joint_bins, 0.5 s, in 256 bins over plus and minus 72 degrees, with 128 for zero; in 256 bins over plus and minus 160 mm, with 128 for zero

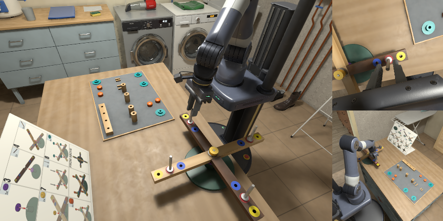R joints -37 27 96 -6 50 37, 417 245 156, 15 1 -99, 5 -100 0, 27. Torso joints 533. Base. Camera 704 704 636, -27 -69 -67, -94 35 2

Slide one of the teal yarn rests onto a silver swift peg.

147 123 128 134 134 102 84 128 128 128 128
